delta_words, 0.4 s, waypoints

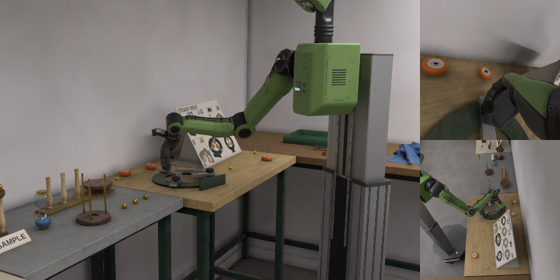R -183 498 2056, 0 100 -4, -25 4 97, 25, tips 12 24 124, 25 64 125, 6 66 125, -10 44 56. Base. Camera 537, 0 18 98, 100 -1 0

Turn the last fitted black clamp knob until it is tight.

R right 1 tipaway 0 open 5t500496500i500504500m500503500r500499500 B500500500
